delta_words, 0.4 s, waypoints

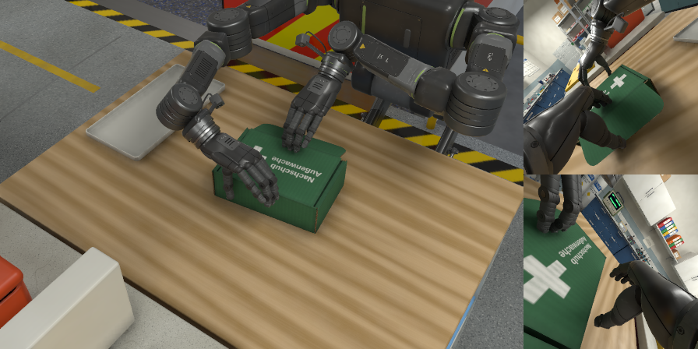R -24 871 818, 21 91 -35, 87 -33 -37, 84, tips 15 -3 125, 21 96 125, 4 97 125, -13 97 122, -28 97 106. L 81 869 996, -14 97 -18, 59 23 77, 78, tips 16 -3 126, 20 -95 127, 4 -97 125, -12 -100 122, -27 -98 106. Base. Camera 953, 0 71 71, 100 0 0

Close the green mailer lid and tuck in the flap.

R right 0 open 1t500500500i500500500m500500500r500500500l501499501 L right 4 down 1 away 6 tipnear 2 tipleft 1 open 12t499508498i501495499m500497500r500500500l500498499 B500500500
